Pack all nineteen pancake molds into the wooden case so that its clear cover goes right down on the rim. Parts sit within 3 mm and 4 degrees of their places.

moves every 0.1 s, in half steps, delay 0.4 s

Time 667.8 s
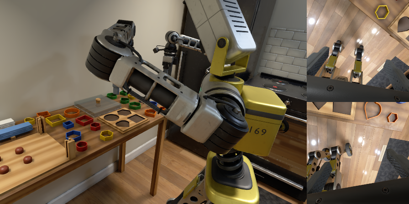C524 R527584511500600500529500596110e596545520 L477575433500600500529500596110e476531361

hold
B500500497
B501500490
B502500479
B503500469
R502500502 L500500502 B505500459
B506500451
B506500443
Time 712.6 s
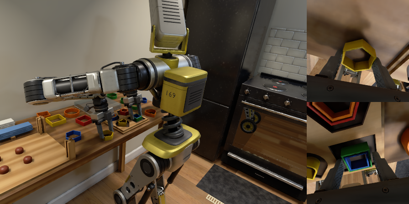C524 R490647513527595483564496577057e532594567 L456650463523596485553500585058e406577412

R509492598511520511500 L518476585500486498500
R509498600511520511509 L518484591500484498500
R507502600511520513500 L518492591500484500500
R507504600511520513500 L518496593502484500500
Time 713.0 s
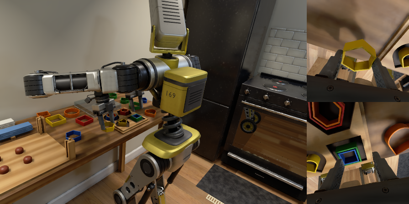C524 R490638522523596483568497573057e538588571 L457639469523596486550500587058e405573417

R509508600513518511500 L518500593502484500500e521502578
R509510602515518509500 L518504591500484500500e525502576
R507510600515520509500 L518506593502484500500e528504572
R507512598513520511500 L518508591502484500500
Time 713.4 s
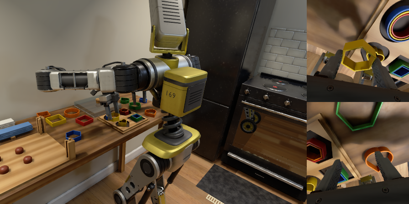C524 R492637544511599489579498562066e554583575 L461635488525596488540501592058e406574436

R509514596513518509500 L516510587502484502500
R508514590513518507500 L515514579502486502500
R504514572513514507500 L512514563500490500500
R505512552510510505500 L508512547500492500500
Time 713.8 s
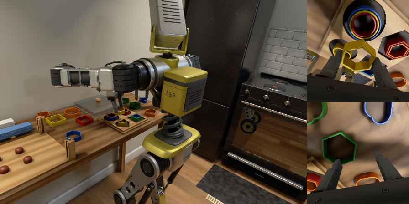C524 R494638564504600497586498551066e564579575 L465636506526596491530501595058e412574453

R504508528 L504508524
L503502506502498500500
L500500500
hold
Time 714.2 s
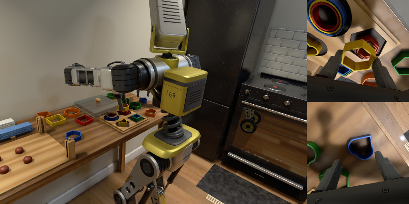C524 R496642585497600507593500538066e569578575 L469638526527596494518501598058e420577466

R500502500
R498510500 L500506498
R498520498 L502512498498502500500
R498528498 L502522500
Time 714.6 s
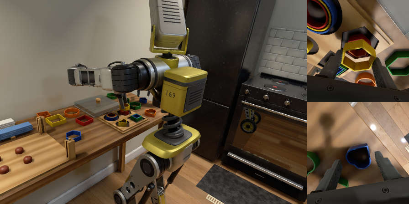C524 R497643589496599509593500536066e570578574 L470639529527596496516500599058e422577468

R498528500 L502530500500500500500
R500524500 L500532500
R500516500 L500528500
R500508500 L500516500
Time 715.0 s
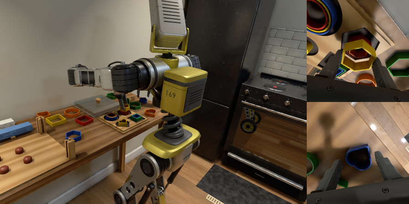C524 R496645589497600509593500536066e569579574 L470641529527596495517500599058e422578468

L500506500
hold
R500500500500500500482 L500500500500500500510
L500500500500500500509
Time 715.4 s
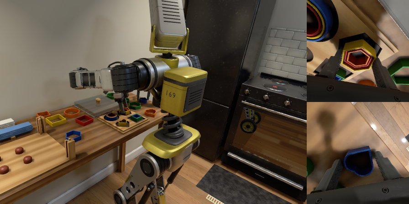C524 R496650589497600509593500536066e568581574 L470647529527596495517500599058e424582468

hold
hold
hold
hold
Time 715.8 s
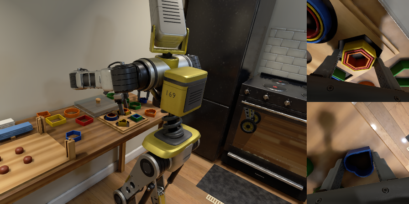C524 R496651589497600509593500536052e568581574 L470648529527596495517500599068e424582468

R500480500 L500480500
R500458496500502500500 L498460496
R494450478500510500500 L486456481500500502500e476468482
R490452455500520500500 L473462462
R482460429500536500500 L457474442500500504500
R478472408500552500500 L447482426501500508500
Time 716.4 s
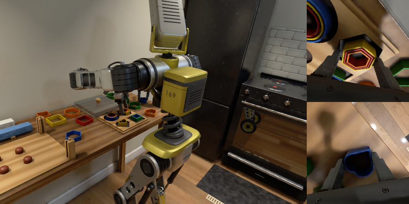C524 R496649589497600509593500536053e569581574 L471646529527596495517500599067e424581468

R475482396500560500500 L442490417501500510500
R474488392498562500500 L440496415501500510514
R474492392498562498500e431522496 L440500415501502510500e468482412
R474496392500564498500 L440502417501502508500e474482408
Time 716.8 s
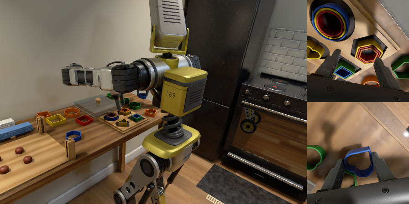C524 R494639579498599510598500520053e567579575 L465638521525597496517500599067e416576461

R474500392500564500500 L440506417501500508500e482486407
R474502392498562500500e418514483 L440508415501500510500
R474502392498562500500e412490484 L440506415501500510500
R474502392500564500500e408486478 L440508417501500510500
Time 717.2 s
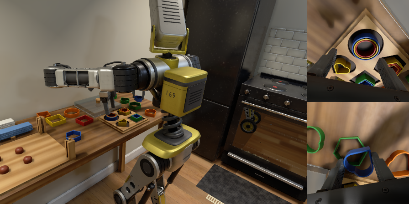C524 R488636556503599510597500475053e555584575 L451637503518598497517500599081e407572442

R474506392500564500500e409490470 L440512417499502510500
R476508394500562500500e414500459 L441512419499502510500
R477510396500562500500e423518451 L443512421501500508500
R477512400498558502500e431518446 L447514424501500508500
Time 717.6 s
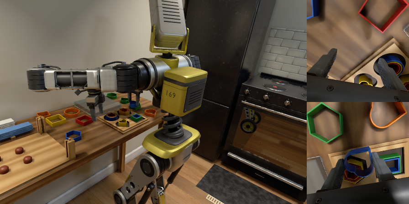C524 R482636532507599507575500433053e536586571 L438638484511599499517499599081e404569420

R481512417498548502500e444504455 L456514438501500508500
R485510441500536500500e461504465 L468512455501500506500
R491506469500520500500e480506480 L484506477
L495502492
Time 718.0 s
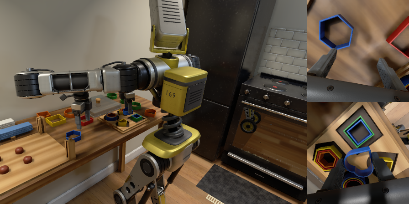C524 R477637511510599505541500409053e516587562 L426640469505600499518500598081e408567398

hold
hold
R500506502 L500512502
R500512504500502500500 L500524502
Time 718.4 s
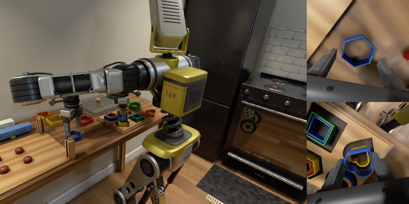C524 R473639495510599502509501400053e507588554 L417643456500600500518500598081e413566387

R500522504 L500528502
R500530502 L500528502
R500532500 L500524500
R500528500 L500516500
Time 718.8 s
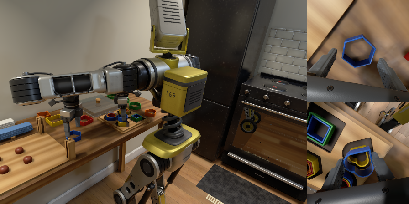C524 R473640495510600501509500400053e507589555 L417644456500600500518500598081e413566388

R500516500 L500508500
hold
L500500500
R500500500500500500510 L500500500500502500482
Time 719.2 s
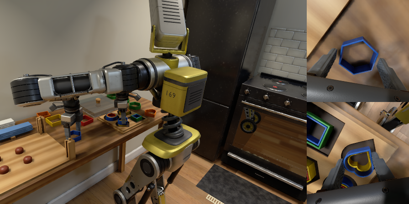C524 R473646495510600501508500400053e509591554 L417650457500600500518500598081e412568390

R500500500500500500509
hold
hold
hold
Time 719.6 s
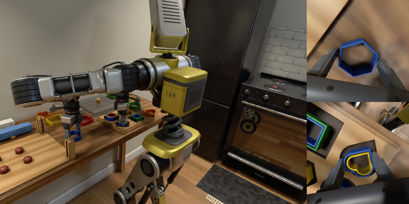C524 R473648495510600501508500400053e509592554 L417651457500600500518500598081e412569390

hold
R500480500 L500480500
R498462502 L502460502
R497458516 L511450515
R495462537 L523452534
R493472561500500502500 L537462557
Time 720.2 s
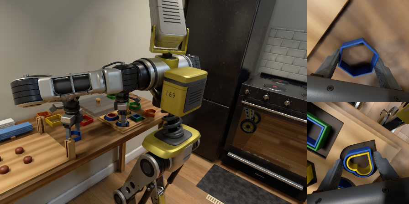C524 R473648495510600501508500400062e509592554 L417651456500600500519500598067e412569390

R491482581500502502500 L551472572
R488490591498502502500 L557480581500498500500e469498597
R486496596498502504514 L560486585e476500611
R487498598500502504500 L560492585
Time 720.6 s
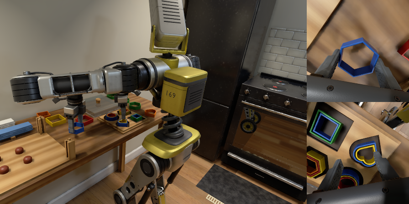C524 R472639501509600501508500400062e510588557 L421640462500600500519500598067e411567391

R487500598500502504500 L560496585
R488506595500502504500 L560498585
R488506595 L560500585
R486506596500502504500 L560502585e521510605
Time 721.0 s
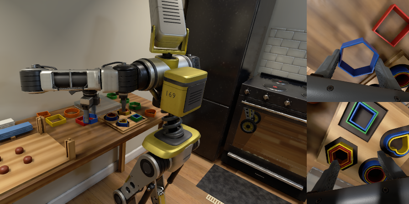C524 R470637521507600500507500400076e520583566 L434636480500600500518500598067e405567412

R487508598500502504500 L558504587e529506602
R489510597500502504500 L558506587e539506601
R488512593500502504500 L560508585
R488514589500502504500 L557510581
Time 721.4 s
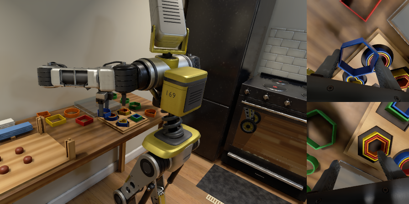C524 R467638543505600500506500400076e530580571 L447636498500600499518501598067e406570437

R489514583500502504500 L553512576502498500500
R492514569 L544514562
R492512551 L532510545
R494506525 L516506525
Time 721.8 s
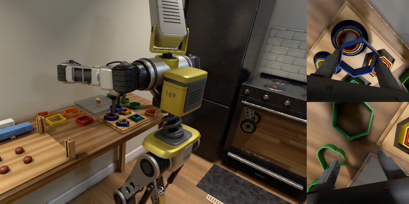C524 R465640564502600500504500400076e535579573 L461637517500600499518501598067e415572459

R499500506
hold
hold
R500512500502502502500 L502504498
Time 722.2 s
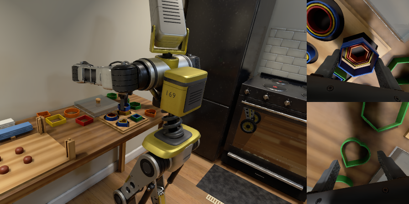C524 R463643578501600499503499400076e535579573 L470640529500600500517500599067e425575472

R502522500 L502510498
R502528500 L500522498
R500528500 L500530498
R500524500 L500532498
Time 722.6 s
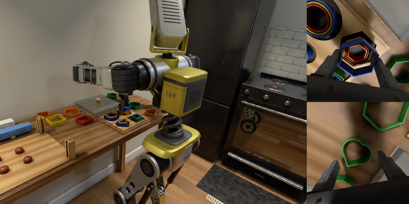C524 R463643578500600500503500400076e535579573 L470640530500600500517500599067e426575473

R500516500 L500528500e504508502
R500510500 L500516502
hold
hold
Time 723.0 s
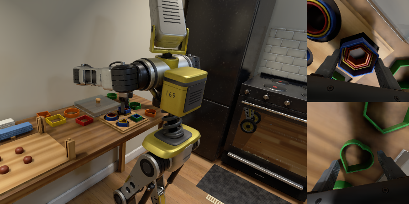C524 R463649578500600501502501400076e535582572 L470645529500600500517500599067e426578472

R500500500500500500482 L500500500500500500510
L500500500500500500509
hold
hold
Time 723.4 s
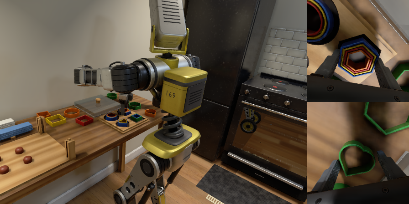C524 R463651578500600501503501400076e534583572 L470648529500600500517500599067e427579473

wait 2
R500478500 L500480500
R502458496 L496460498
R503450484500488500500 L477456492500504500500
R503454468500472500500 L455464488500506500500
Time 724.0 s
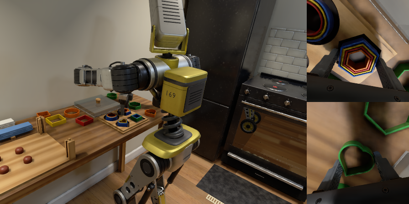C524 R463651578500600501503501400062e534583572 L470648529500600500517500599076e427579473

R504466455500454498500 L428474482500510504500
R507476447500440498500 L411482476500516504500
R507484441498434500500 L403488474500518504500e459476445
R507488441498432500500 L401494473501518506495
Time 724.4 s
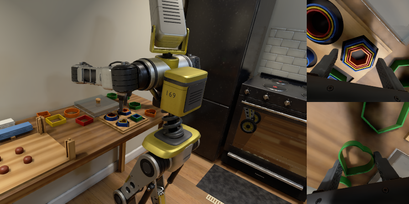C524 R464644576499600501506501400062e536580573 L468642529500600500518500598076e425576471

R509492441500432500500 L401496473501520506500
R509494439500432500500 L401498473501520506500
R507494439500432500500 L401500475503518506500
R507496439500434500500 L401502475503518506500
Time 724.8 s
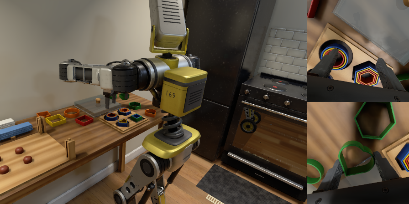C524 R465637563499600500552500415062e536577574 L447637523497600501530500595076e416571461

R507498441500434498500 L399504473503518506500e484492453
R507498441498432498500 L401504473503518506500e486488455
R507498439498432500500 L401504473502518504500
R509500439500434500500 L401506473502520504500
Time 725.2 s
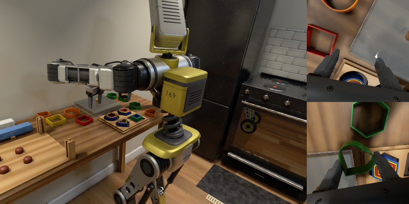C524 R467636550499600501588501453062e535576574 L425637518493600504544500590071e409569449

R509502439500434500500 L401508473503520506500
R507502441500432500500 L401508475503518506500
R507502441500432500500 L401508475503518506500
R507502441498434500500 L401510475505518506500
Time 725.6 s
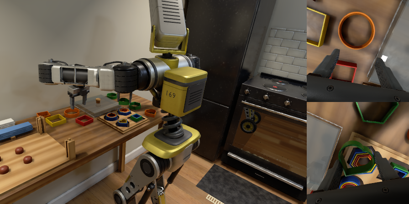C524 R468635537500600500600500503062e531576573 L403638512491599507556500583071e406568439

R509504439498434500500 L405512474504518504500
R509506439500432500500 L411510476502518504500e502508504
R507506441500432500500 L430510480502514504500e501504510
R507506441500434500500 L449510487502510504500
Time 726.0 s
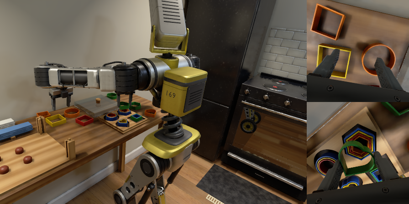C524 R469636525500600500589500546062e525576571 L383639507488599510566500575071e405569433

R509508439500434500500 L471506495
R509508441500434500500 L492502499500502502500
R507510445500436500500
R506510451500444500500 L500500498500500500500
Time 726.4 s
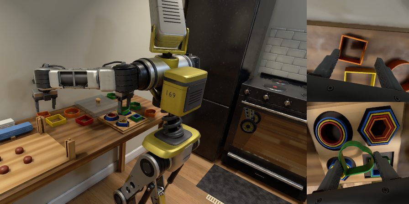C524 R471637510500600500548500588062e518577567 L363642502488598514575500566071e406571433

R503506470498466500500
hold
hold
hold
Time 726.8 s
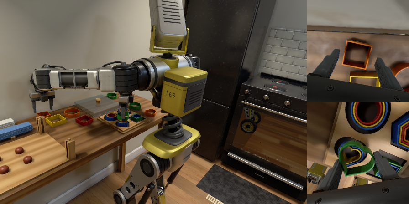C524 R473639497500600500501500600062e509577561 L361643501487598515576500565071e406572434

R498506502502502500500 L500510500
R498512504 L500522500500502500500
R500522502 L500528502
R500530502 L500528502
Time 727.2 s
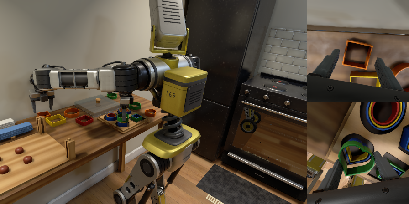C524 R473640495500600499491501600062e507577559 L361643501487598515576500565071e406572434

R500532500 L500524500
R500528498 L500518500
R500516498 L500508500
hold
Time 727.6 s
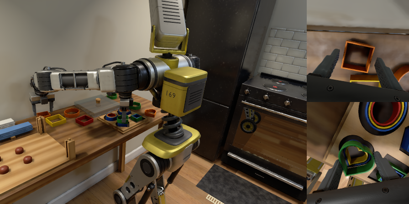C524 R473642495500600500492500600062e507579558 L360647501487598515577500564071e406574435

R500500500
R500500500500500500510 L500500500500500500482
R500500500500500500509
hold
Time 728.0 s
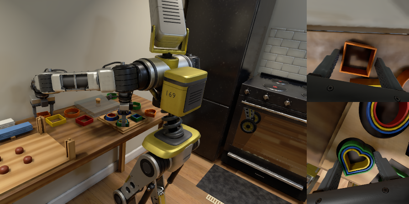C524 R473648495500600500492500600062e507582558 L361650501487598515577500564071e407576436

hold
hold
hold
R500480500 L500482500
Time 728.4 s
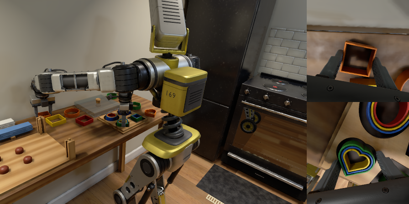C524 R473648495500600500492500600071e507582558 L361650501487598515577500564057e407576436

R500460504 L502462500
R502456520500506500500 L516454501
R505462536500516500500 L536458503500498500500
R508472547500526500500 L561464507e493472466
R509484553500534498500 L583472509500496498500e495476468
R509492555500538498500 L593480510500496498500e496482478
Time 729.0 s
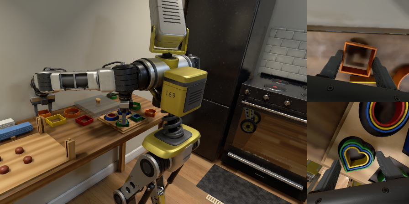C524 R473644496500600500492500600071e507579558 L361646501487598515577500564057e406574434

R509496555500538500519 L595486512500496498500
R509498555500536500500 L599492511500496500500
R507498556502536500500 L600492513500496500500
R507500556502538500500 L599494511500496498500
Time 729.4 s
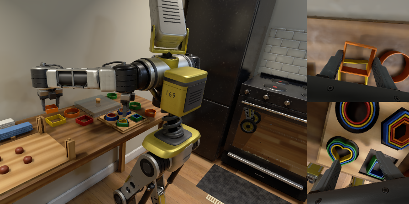C524 R474638504500600500506500600071e514575565 L371639502487598515576500565057e405569428

R509502555500538500500 L597496511500496498500
R509504555500538500500 L599498511e502498528
R509504555500538500500 L599498511500496500500e503498534
R509506555500536500500 L597500511500496500500e503500536
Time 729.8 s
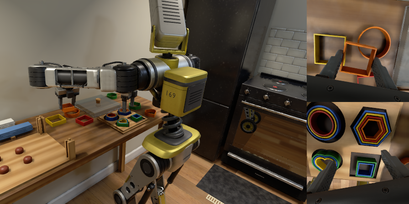C524 R477637517501600500538500593090e524574571 L395636505486598515573500568057e404567426

R509506555500536500500 L599502509500496498500
R509506555502538500500 L599500511500496498500
R509506555502538500500 L599502511500496500500
R507508556500536502500 L597504511500496500500
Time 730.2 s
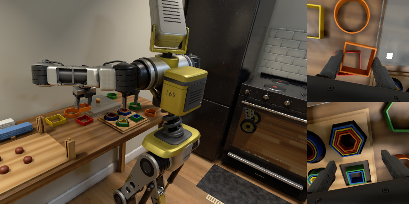C524 R479637530500600500563500577090e535574574 L417635507486598514572500570057e405567431

R509510555500536502500 L597504511500496498500
R509510555500538500500 L599504511500496498500e530512572
R509510555500538500500 L597506511500496500500e537512575
R509512553500536500500 L597508511500496500500e543514574
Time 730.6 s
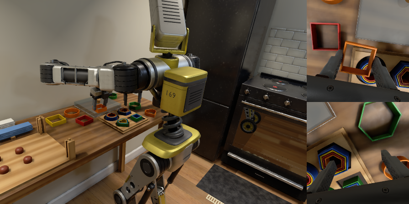C524 R481639542501600500583499556090e543574576 L439635509485598514569500572057e407569442

R508512545500532500500 L597508511500496498500e551520572
R504508528500520500500 L593508510500496500500
L587508508500496500500
L571510508
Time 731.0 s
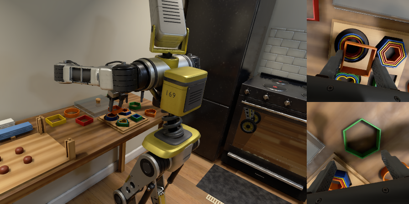C524 R483641555500600500595500530090e551574577 L461636511485598513567500574057e414572458

L553508507502498498500
L528504503
L508502499500500500500
hold
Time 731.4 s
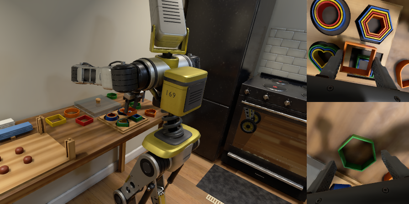C524 R484643561500600500599500515090e553574577 L482638513485598512565500576057e426577473

hold
R500512500502500500500 L500504500
R498522500 L502512502
R498528500 L502522502
